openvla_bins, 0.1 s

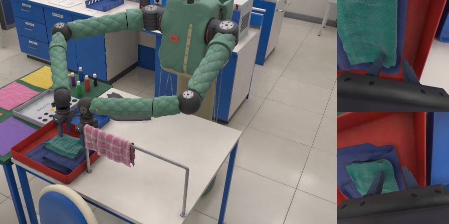R -552 107 1938, -8 87 49, 48 -39 79, 46. L -419 152 1880, -9 87 49, 62 -33 71, 46. Base. Camera 1242, 4 -83 -56

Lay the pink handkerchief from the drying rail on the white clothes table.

128 126 127 129 129 127 108 129 126 127 130 128 128 107 128 128 128
